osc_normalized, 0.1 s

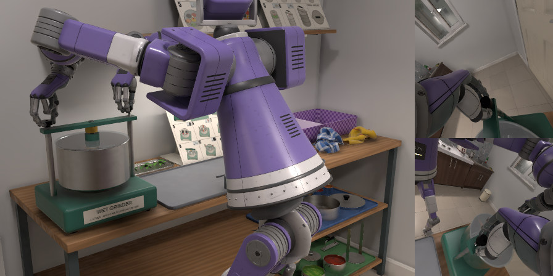R 470 -19 323, 0 0 -100, -39 92 0, 24, tips 15 25 125, 23 63 124, 5 64 125, -10 43 56. L 528 243 316, 0 0 -100, 10 -99 0, 24, tips 15 -25 124, 23 -63 125, 6 -63 125, -10 -43 56. Base. Camera -653 978 610, 60 -76 -26, -78 -62 0

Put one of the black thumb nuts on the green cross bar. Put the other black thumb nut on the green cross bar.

[-0.009, 0.003, 0.000, 0.000, 0.000, 0.000, 0.82, 0.000, 0.000, 0.000, 0.000, 0.000, 0.000, 0.000, 0.000, 0.000, 0.000, 0.000, 0.000, 0.000, 0.000, 0.000, 0.000, 0.000, 0.000, 0.82, 0.000, 0.000, 0.000, 0.000, 0.000, 0.000, 0.000, 0.000, 0.000, 0.000, 0.000, 0.000, 0.000, 0.000, 0.000]
